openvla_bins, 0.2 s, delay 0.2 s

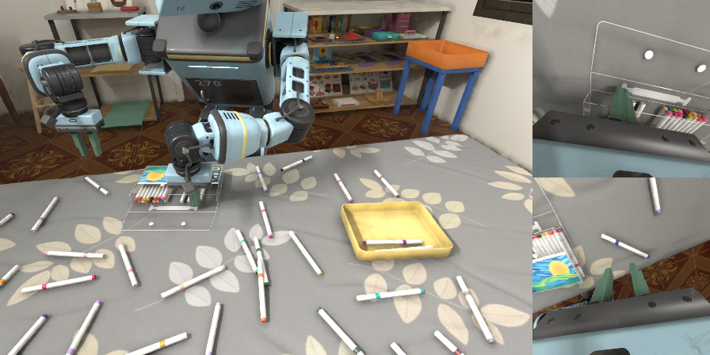R -511 -77 883, 1 82 57, -100 -1 2, 30. L -195 67 844, 0 74 68, -100 0 0, 0. Base. Camera 993, 0 -82 -57

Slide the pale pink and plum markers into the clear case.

128 128 128 128 128 128 70 151 119 112 127 139 136 101 128 128 128
